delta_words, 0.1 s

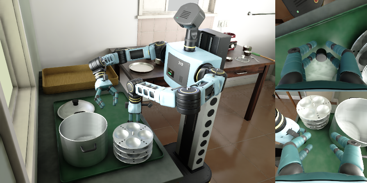R -120 598 938, 34 68 -66, -89 0 -46, 50, tips 19 -33 131, 19 33 131, -19 33 131, -19 -33 131. L 9 718 951, 0 100 1, 3 1 -100, 22, tips 19 19 131, 19 -19 131, -19 -21 132, -19 22 132. Base. Camera 767, 2 49 87, 100 -4 0

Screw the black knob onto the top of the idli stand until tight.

R tipaway 0 close 1t500500500i500500500m500500500r500500500 L right 1 up 55 near 6 ccw 7 open 1t500500500i500500500m500509497r500489497 B500500500
